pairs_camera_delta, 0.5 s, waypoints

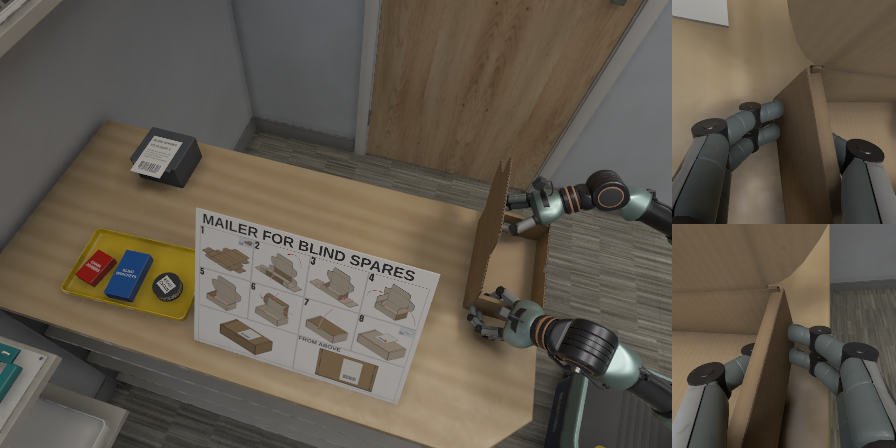R 363 -9 1047, -87 27 41, 9 -74 67, 5, tips 0 -11 144, 12 10 145, -12 10 144. L 293 173 934, -47 -10 87, 46 -88 14, 6, tips 0 14 144, 12 -8 144, -12 -10 144. Base. Camera 905, 1 -53 -84

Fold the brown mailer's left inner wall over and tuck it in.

R: position x=+1 y=+5 z=+6 rotation rx=+0.7 ry=-2.2 rz=+0.4 grip=-5 thumb thumb_x=+0 thumb_y=+18 thumb_z=-9 index index_x=+0 index_y=-12 index_z=-5 middle middle_x=+0 middle_y=-13 middle_z=-5 | L: position x=-2 y=+5 z=+8 rotation rx=-0.1 ry=-15.4 rz=+12.2 grip=-6 thumb thumb_x=+0 thumb_y=-16 thumb_z=-8 index index_x=+0 index_y=+11 index_z=-5 middle middle_x=+0 middle_y=+12 middle_z=-4 | base forward=+0 left=+0 turn_left=+0.0
